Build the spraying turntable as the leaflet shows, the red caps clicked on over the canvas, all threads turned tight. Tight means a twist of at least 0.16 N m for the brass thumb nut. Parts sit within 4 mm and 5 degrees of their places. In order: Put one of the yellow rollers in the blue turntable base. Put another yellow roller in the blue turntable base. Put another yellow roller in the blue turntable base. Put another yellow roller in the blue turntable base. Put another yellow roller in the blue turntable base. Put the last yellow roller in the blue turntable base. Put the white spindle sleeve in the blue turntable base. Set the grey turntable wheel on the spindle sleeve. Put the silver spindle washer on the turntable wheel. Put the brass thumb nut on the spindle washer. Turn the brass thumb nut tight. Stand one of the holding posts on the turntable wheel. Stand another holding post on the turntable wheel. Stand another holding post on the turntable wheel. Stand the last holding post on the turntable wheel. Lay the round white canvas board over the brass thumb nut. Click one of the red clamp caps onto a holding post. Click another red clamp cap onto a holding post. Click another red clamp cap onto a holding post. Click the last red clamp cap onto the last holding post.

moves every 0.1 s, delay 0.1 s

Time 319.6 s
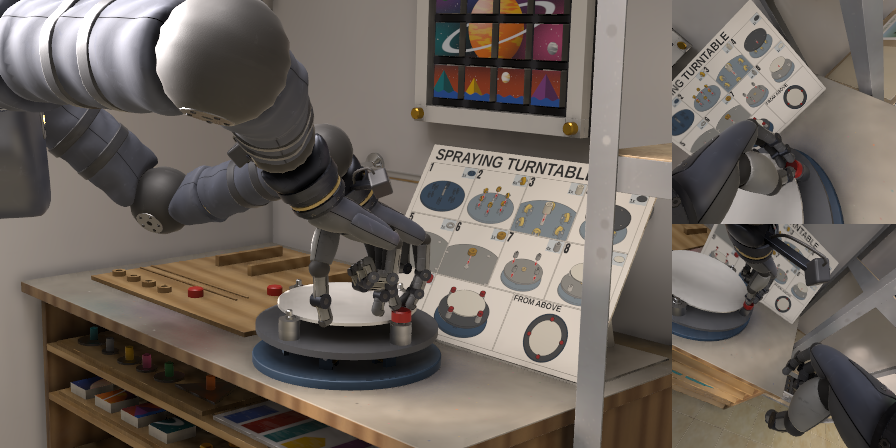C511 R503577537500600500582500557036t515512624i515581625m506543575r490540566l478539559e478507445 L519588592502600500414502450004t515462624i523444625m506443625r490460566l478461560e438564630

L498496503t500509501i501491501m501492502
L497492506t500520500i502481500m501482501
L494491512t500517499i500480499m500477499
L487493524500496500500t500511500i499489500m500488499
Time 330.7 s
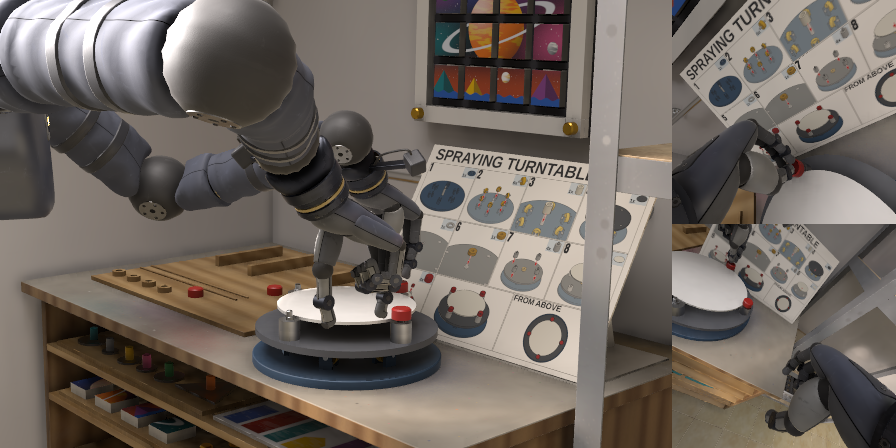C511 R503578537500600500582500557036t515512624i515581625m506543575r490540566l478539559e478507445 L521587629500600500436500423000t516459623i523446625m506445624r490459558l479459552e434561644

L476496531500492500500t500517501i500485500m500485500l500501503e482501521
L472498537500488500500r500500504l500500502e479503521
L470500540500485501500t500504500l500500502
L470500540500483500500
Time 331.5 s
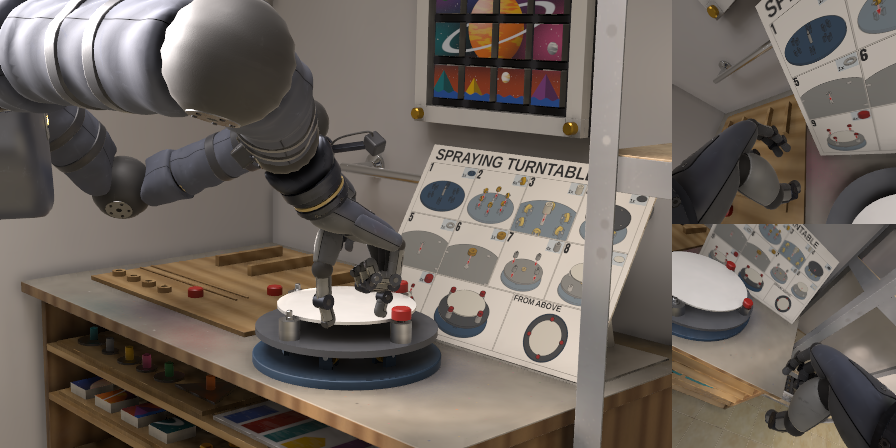C511 R503577537500600500582500557036t515512624i515581625m506543575r490540566l478539559e478507445 L499585658500600500465500406042t515482624i524425625m506425625r490460566l479461559e417563659

L470500539500482500500
L470500539500483501500
L470502539500484501500
L471509538501484500500
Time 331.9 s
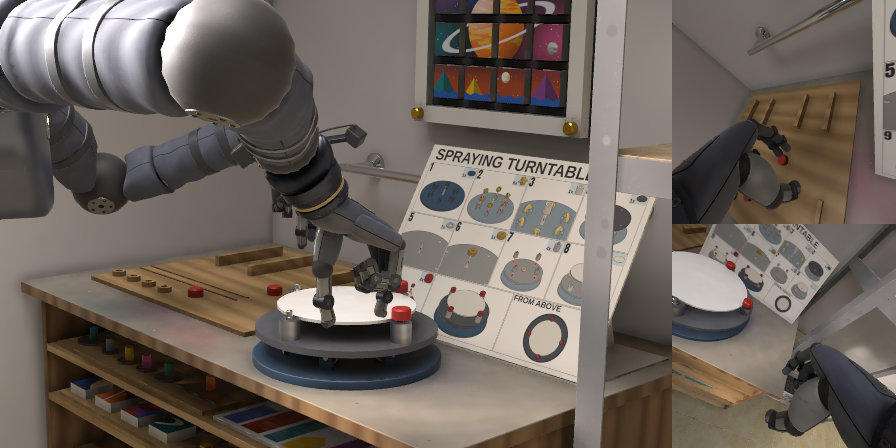C511 R503577537500600500582500557036t515512624i515581625m506543575r490540566l478539559e478507445 L484585677500600499495499400042t515482624i524425625m506425625r490460566l479461560e407563665

L474518535501486500500
L482529525500490501500
L490536513500494501500e488506498
L496531505501497500500
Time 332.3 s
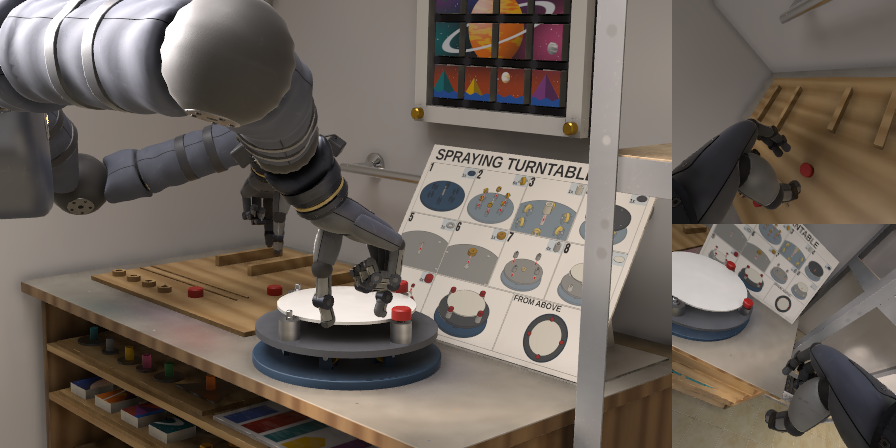C511 R503577537500600500582500557036t515512624i515581625m506543575r490540566l478539559e478507445 L473593692500600499515499401042t515482624i524425625m506425625r490460566l479461560e399564667

L499521501
L500510499
hold
hold
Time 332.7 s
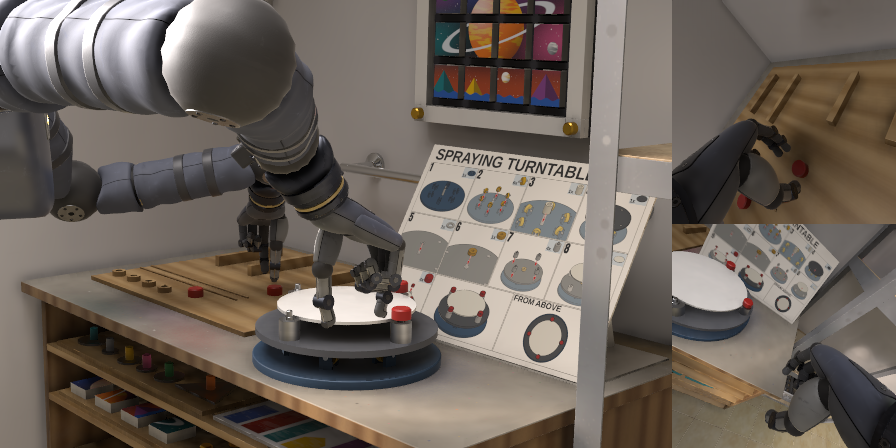C511 R503577537500600500582500557036t515512624i515581625m506543575r490540566l478539559e478507445 L472603693500600500518500402042t515482624i524425625m506425625r490460566l479461560e397566666

L502507499t500497500i500501500m500501500
L504515499t500493499i500503499m500503499r500500499l500500499
L503517500t500498500i500501500m500501500r499500500l501500500
L501514500t500495500i500503500m500503500r500500499l500500499
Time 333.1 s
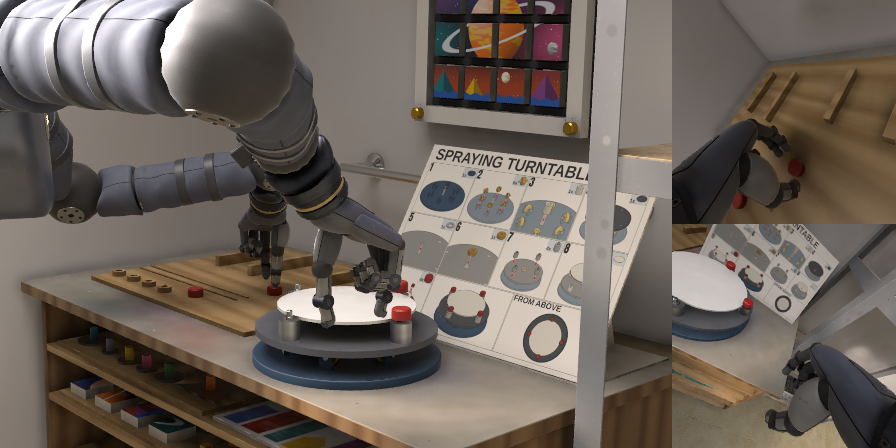C511 R503577537500600500582500557036t515512624i515581625m506543575r490540566l478539559e478507445 L473606693500600500518500402038t515479624i524426625m506426625r490460566l479461559e397567665

L500508500t500502501i500500501m500500501r500500501l500500501
Lt500502500
Li500499500
Lt500495500i500506500m500505500
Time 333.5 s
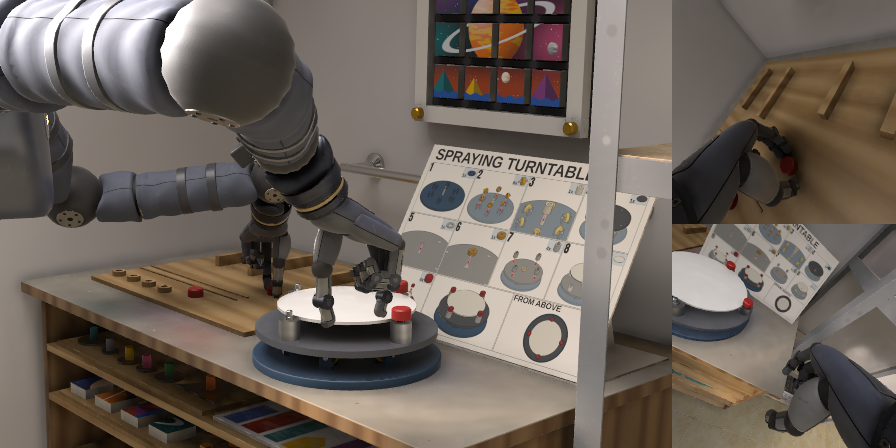C511 R503577537500600500582500557036t515512624i515581625m506543575r490540566l478539559e478507445 L473609693500600500518500402037t515478624i524427626m506427625r490460566l479461560e397568664

Lt500495500
Li500506500m500506500
Lt500496500i500506500m500505500
Lt500496500i500506500m500505500
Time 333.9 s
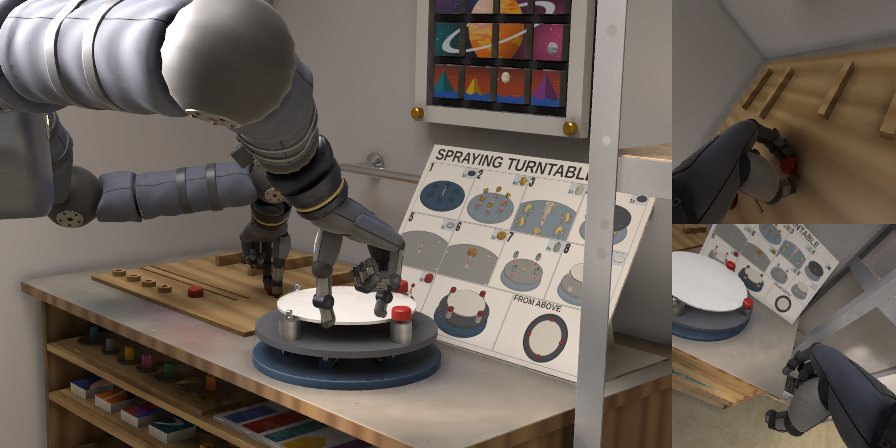C511 R503577537500600500582500557036t515512624i515581625m506543575r490540566l478539559e478507445 L473609693500600500518500402026t515474624i524433626m506433626r490460566l479461560e397568664

Lt500496500i500506500m500506500
Lt500501500i500502500m500506500
Lt500497499i500503499m500501499
Lt501491498i499504498m500501498r500500498l500500498
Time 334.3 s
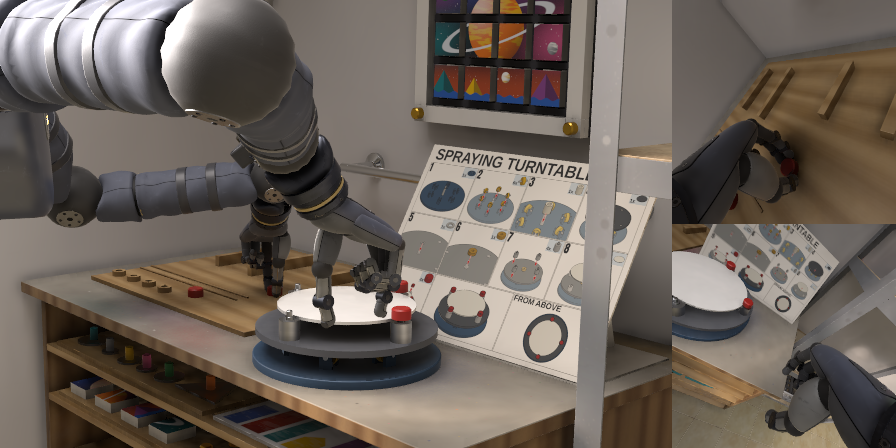C511 R503577537500600500582500557036t515512624i515581625m506543575r490540566l478539559e478507445 L473609693500600500518500402021t515474625i524438626m506438626r490460566l479461560e397568664

Lt501486497i499505498m500503498r500500497l501500497
L500496500r500500497
L500487500t501488497i499506499m499505499r500500497l501499497
L500474500500503500500i499507498m499505498r500500497
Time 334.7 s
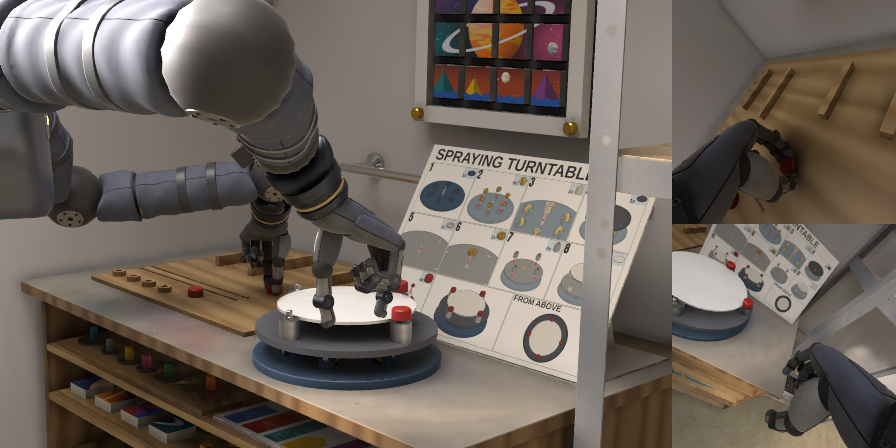C511 R503577537500600500582500557036t515512624i515581625m506543575r490540566l478539559e478507445 L473608693500600500518500402019t515471624i524438625m507437625r490460563l479461557e397568664

L500461499500507500500r500500497l500500498
L502455491500511500500m500505498r500500497l500500498
L504458477499515500500e501488511
R500500500 L506468465499517500500r500499497l500499498
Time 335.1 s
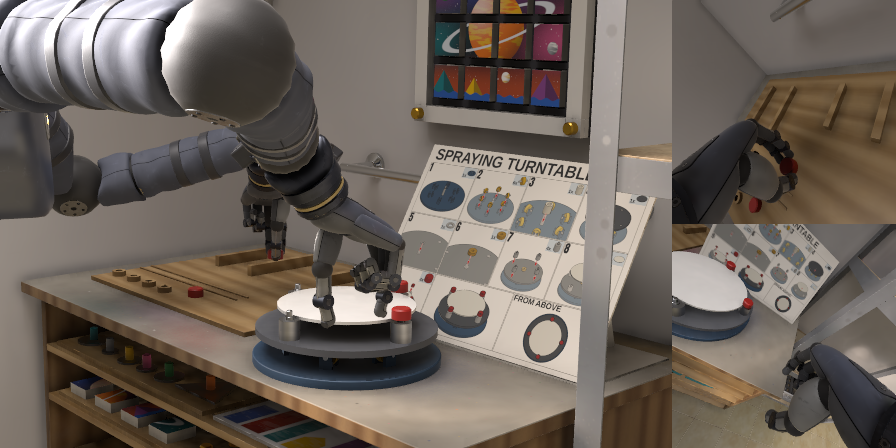C511 R503577537500600500582500557036t515512624i515581625m506543575r490540566l478539559e478507445 L474591690500600500505500400019t515471624i524438626m506437625r490460560l479460554e397564668

L508483456500518500500
L509494451500519500500
L509499451500519500500r499499499l500499498
L509500453500518500500
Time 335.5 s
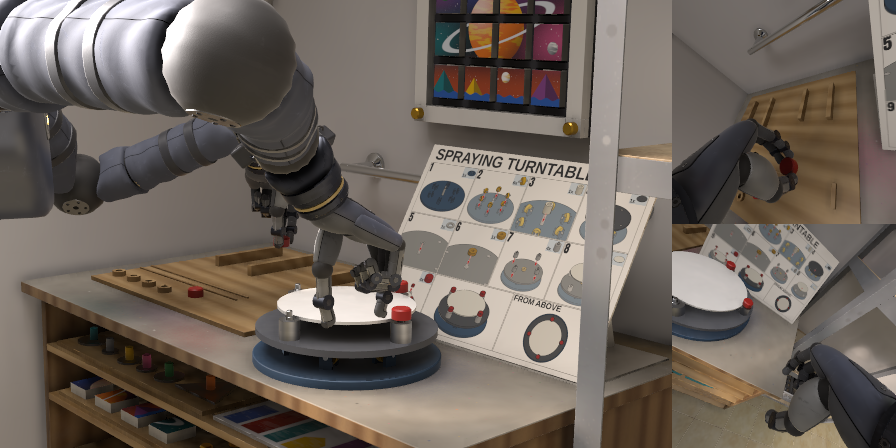C511 R503577537500600500582500557036t515512624i515581625m506543575r490540566l478539559e478507445 L478584670500600500477500403019t515471624i524438625m506437625r490459557l479459553e398564668

L508500454499518500500e509504493
L508500453499519500500r500499499e510503493
L508500453500519500500e511504491
L509500453500518500500
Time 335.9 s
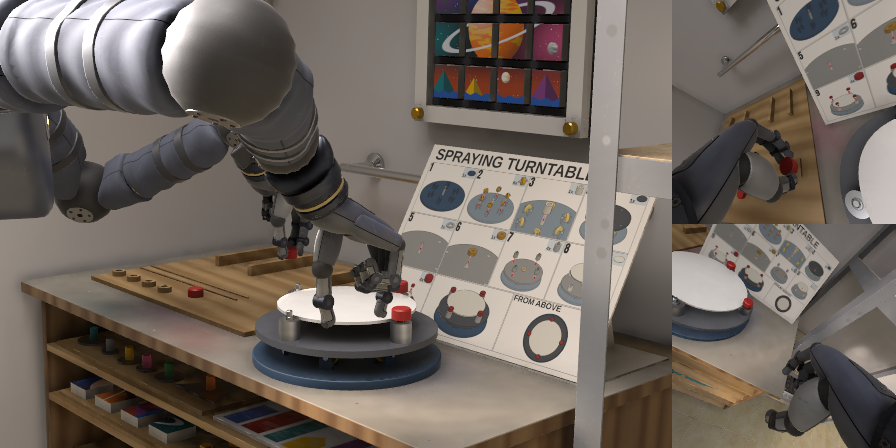C511 R503577537500600500582500557036t515512624i515581625m506543575r490540566l478539559e478507445 L481585649500600500451500413019t515471624i524438625m506437625r490458556l478458551e402566664

L509500453499518500500
L508500451499519500500
L506500449500519500500
L503499447500518500500e517504483
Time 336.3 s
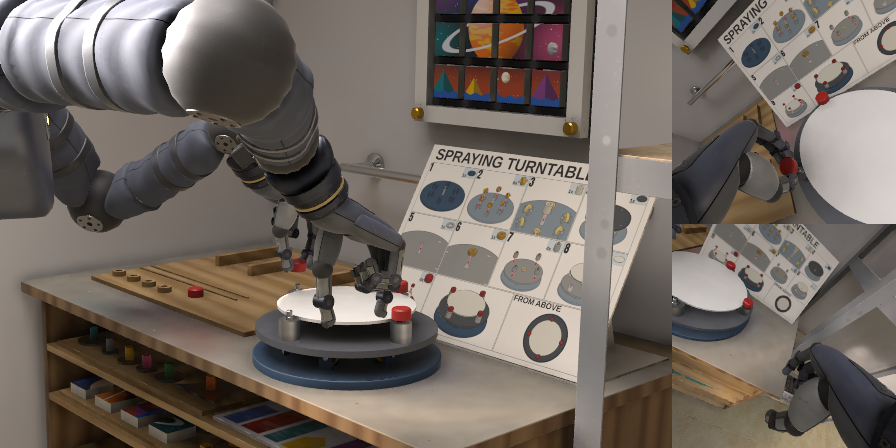C511 R503577537500600500582500557036t515512624i515581625m506543575r490540566l478539559e478507445 L485585628500600500428500431019t515471624i524438625m506437625r490458556l478458551e409569658

L500499446499516500500e517504482
L497500448499513500500e517506479
L495502450500508500500e516508474
L494504459500504500500e512507476
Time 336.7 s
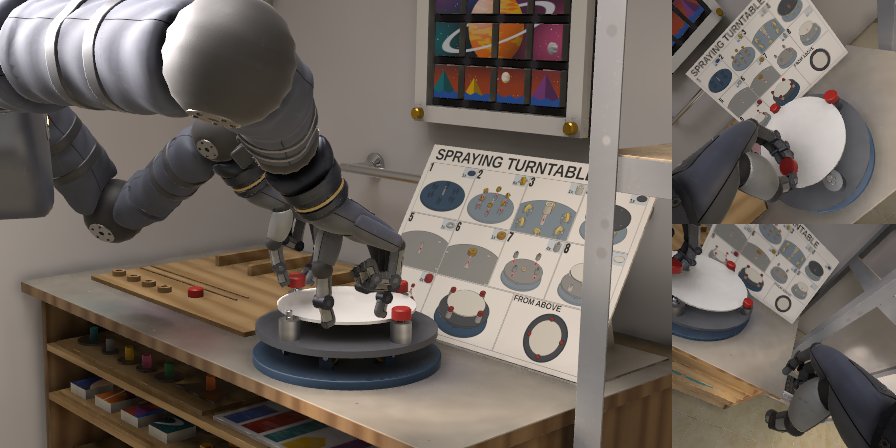C511 R503578537500600500582500557036t515512624i515581625m506543575r490540566l478539559e478507445 L485585607500600500415500447019t515471624i524438625m506437625r490458556l478458551e416571650

L496507474
L498507488
L499504496
hold
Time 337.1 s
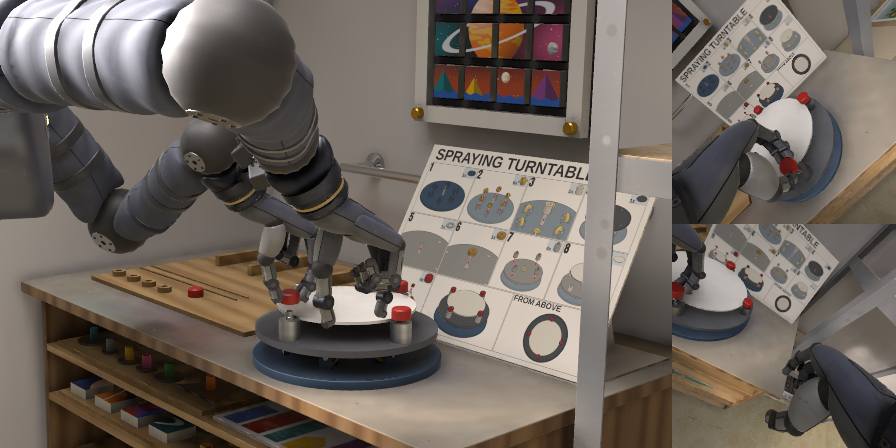C511 R503577537500600500582500557036t515512624i515581625m506543575r490540566l478539559e478507445 L483587594500600500413500450019t515471624i524438625m506437625r490458556l478458551e420573642

hold
hold
L500503500
L500506500
L500508500
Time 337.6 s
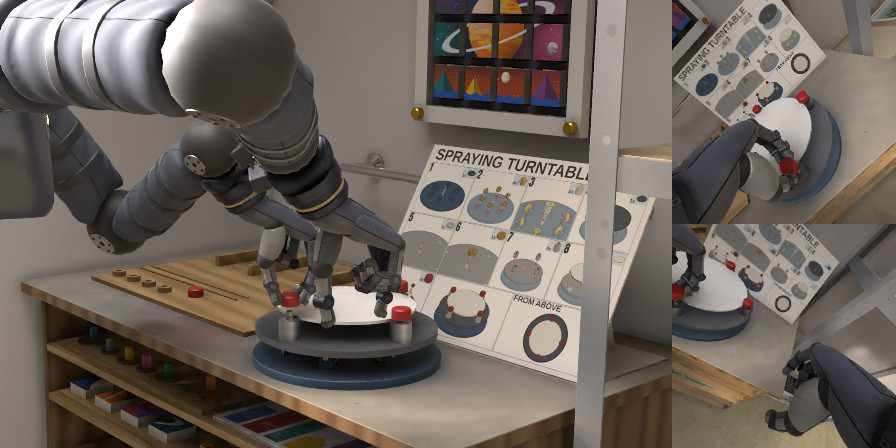C511 R503577537500600500582500557036t515512624i515581625m506543575r490540566l478539559e478507445 L483588594500600500414500450019t515471624i524438625m506437625r490458556l478458551e419574642

L500507500
L499504500
hold
hold
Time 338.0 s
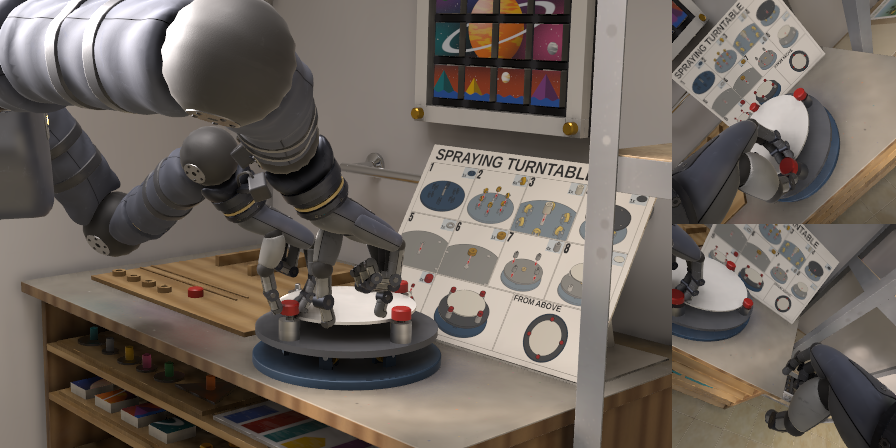C511 R503577537500600500582500557036t515512624i515581625m506543575r490540566l478539559e478507445 L483590594500600500414500450019t515471624i524438625m506437625r490458556l478458551e418574642

hold
Lt501494498i499503499m500502499
Lt499500500i500501500m500501500
Lt500501500i500499500m500498500
Lt500502500i500497500m500497500
Lt500503500i500496500m500496500
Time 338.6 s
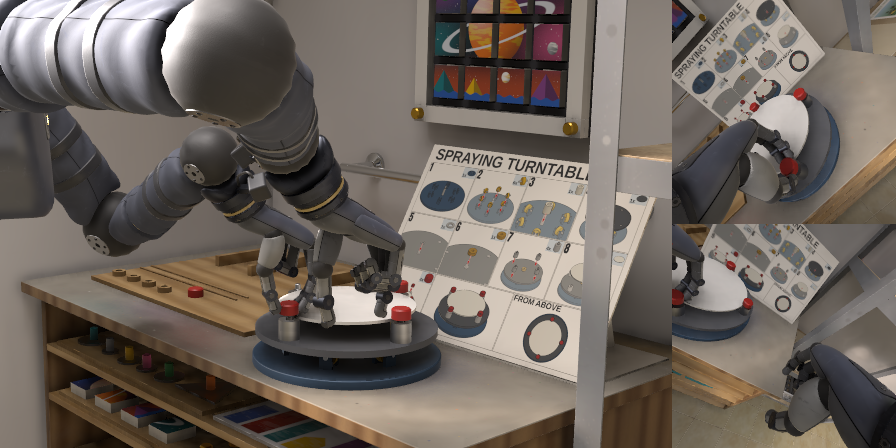C511 R503577537500600500582500557036t515512624i515581625m506543575r490540566l478539559e478507445 L483590594500600500414500450021t515473625i524437626m506436625r490458556l478458551e418574642

hold
Lt500501500i500496500m500498500r500501502l500501501
Li500498500r500501504l500501503
L500496500m500499500l501503504
